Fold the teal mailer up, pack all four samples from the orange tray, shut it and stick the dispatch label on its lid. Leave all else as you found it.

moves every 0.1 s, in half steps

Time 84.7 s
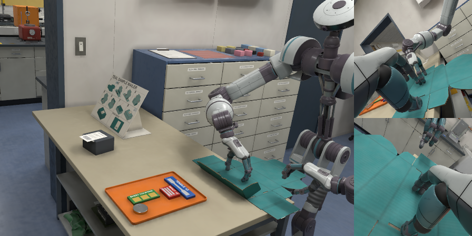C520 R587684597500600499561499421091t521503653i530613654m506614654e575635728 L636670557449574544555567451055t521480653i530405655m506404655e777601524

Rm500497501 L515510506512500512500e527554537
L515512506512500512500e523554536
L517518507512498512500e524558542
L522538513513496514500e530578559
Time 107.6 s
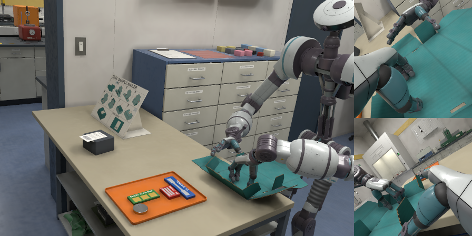C520 R587678623531528409411475462119t522486652i536665633m506679635e638656786 L589685576499600500550500414062t521483654i529401655m506401654e708633530

R466492478500498484500i501507494
R461486475499500481500t499507502i501506494
R458482473500500477500i501506493 Li501501500
R457484470500498477500i501506493
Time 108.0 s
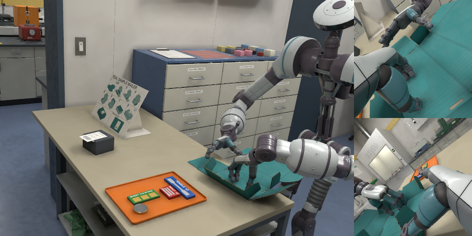C520 R580674618536523410409489461119t521483650i536670628m506679635e623650784 L589685576499600500551500414060t520481654i529401655m506401654e708633530

R454490471499500481500i501506493 Lt503494499i502501500
R453500473502508485500i501506493
R454506475505514487500i501506493e447478480 Lt504495499
R456514472508512491500i500506493e440472476 Lt504496500
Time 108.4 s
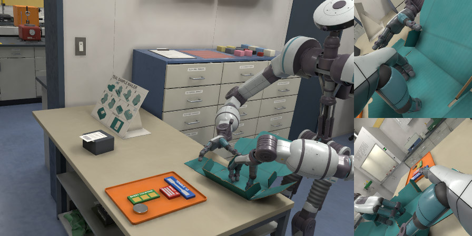C520 R573673614536520409407500463119t527480650i537673625m506679635e609645780 L589685576499600500551501414060t520481653i530401654m506401654e708633530

R458518469509506493500e438472471 Lm499500500
R465526465510494492500i500504495e430464466 Lt505497500
R475530464509478489500 Lt506497500
R482528464504462493500e439474450 Lm500499500
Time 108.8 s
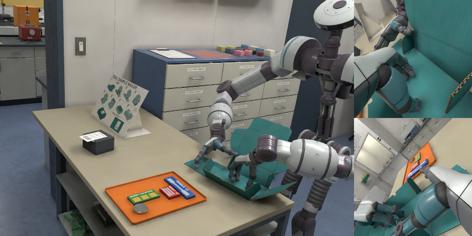C520 R567675606547520414412513455119t538480649i537676622m506679635e593635773 L589685576499600500550501414060t519481653i530401654m505401654e708633531

R492524463499452497500e470512441 Lt507498501
R503522472497456505500e499538446
R508522482494468510500e513544459 Lt507498501
R504516493494482510500 Lt508499501i500500501m501500500
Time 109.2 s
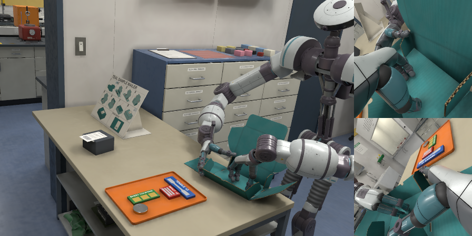C520 R569677602569519430428513432119t543485650i537676621m506679635e587636762 L589685576499600500550501414060t520481653i530401654m505401654e708633531

R501516498i501503496
Ri502505493 Lt508499501
Li500498500
Ri503505493 Lt508500500
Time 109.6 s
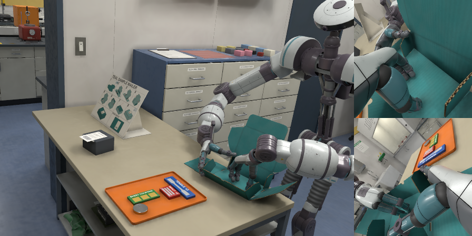C520 R570677602569519431428513432119t543486651i538679618m506679635e587636761 L589685576499600500550501413060t520481653i530402655m506401654e708633531

Ri502505492
R498518499494498506500i501504494 Lt509501500
Ri499500500
Ri499499502 Lt509501501i501498500
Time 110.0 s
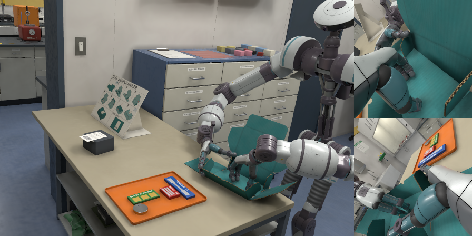C520 R570677602570519431428513431119t543486651i538679617m506679635e587636761 L589685576499600500550501413060t521482653i530402654m506401654e708633531

Ri499498502
Ri498499500 Lt508502501
Ri498498502 Li500498501
Ri497493507 Li500497501
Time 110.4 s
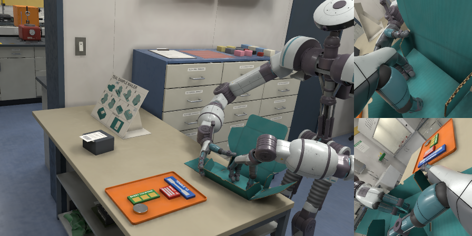C520 R570677602570519431428513431119t543486651i537678618m506679635e587636761 L589685576499600500550500413061t523482653i530402654m506401654e708633531

R497518501496500507500i499493508 Lt506502501
R494518506497510510500i500491510 L504530500
R495518509497520510500i501493508 L504532500
R488516505496520511500i501498502 Lt504503500
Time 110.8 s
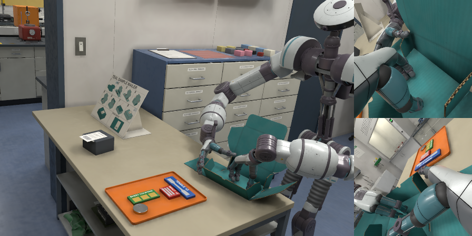C520 R568676603562521424421512439119t544486651i537669629m506679635e588635764 L589685576499600500550501413061t523482654i530402655m506401654e708633531

R481516496496514511500i501504496 Li501496500
R479518485i500506494
R481518477 Lt504503501i501495500
R482516475494496506500 Lt503503501
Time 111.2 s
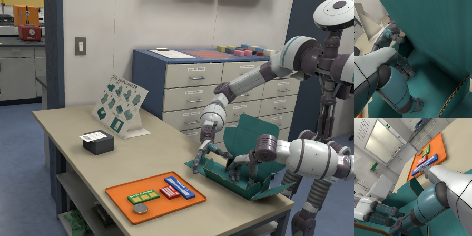C520 R564677600558522422419510443119t541490652i537674623m506679635e587635763 L589685576499600500550501414061t523483653i530402654m506401654e708633531

R487512479495492504500
R494512487497494505500 Lt502503501i500495501
hold
Li501494501
Lt501503500
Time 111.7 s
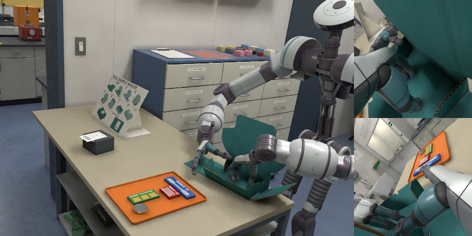C520 R562676598561521423421510440119t538487652i537675623m506679635e586636760 L589685576499600500550500414061t523483654i530402655m506401654e708633531

R500518496498498503500 Lt501504500
R502522489501488498500 Li501493500
R503522483503480495500
R504520481500476500500e491510460 Lt500504500
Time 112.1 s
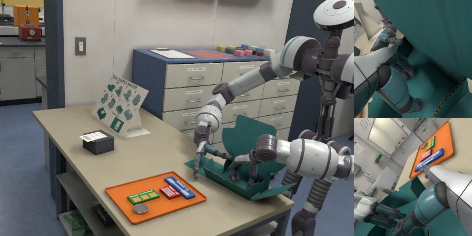C520 R563677597569520431428515432119t538486651i537675623m506679635e584635756 L589685576499600500550501414062t522483653i530401654m506401654e708633531

R505516484495478504500e499518462 Lt501504501
R503516490495486504500 Lt500504501
Li500494501
hold
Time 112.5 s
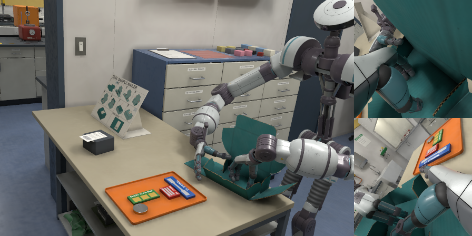C520 R564677596575520437434515426119t538486651i537675623m506679635e582635751 L589685576499600500550500414062t522483654i530401655m506401654e708633531

hold
Ri498491509m500487509
Ri497492508m499482513 Lt500505500
Ri496491509m499481512
Ri496484512m499481510
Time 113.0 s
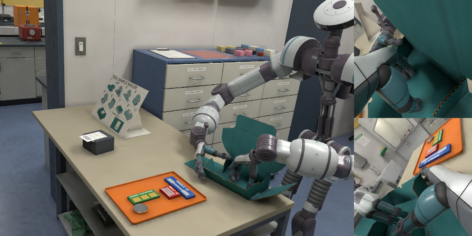C520 R564677596575520437434515426119t538486651i534667631m505662647e582635751 L589685576499600500550501414062t522483653i530401655m506401654e708633531

Ri497483512m500480509 Lt499505500
Ri498483511m500480507
Ri499482509m500484504
R502516497i499481509m500489502
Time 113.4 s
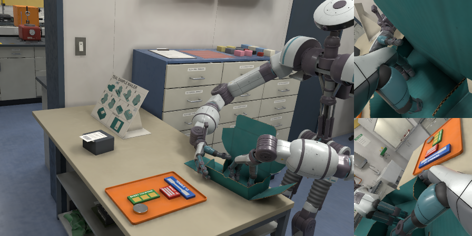C520 R564677596575520437434515427119t537486652i531646645m505638657e582635751 L589685576499600501551501414062t522483653i530401655m506401654e708633531

Ri499481507m500492500
Ri500481506m500493500
Ri500480504m500494499
hold
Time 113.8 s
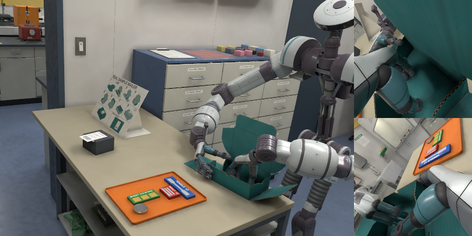C520 R564677596575520436434515427119t537487652i530623653m505628657e582635751 L589685576499600501551501414062t522483653i530401655m506401654e708633531

Li501494500
Lt499505501
hold
L501522498502500501500t499499500i500502500m500503500
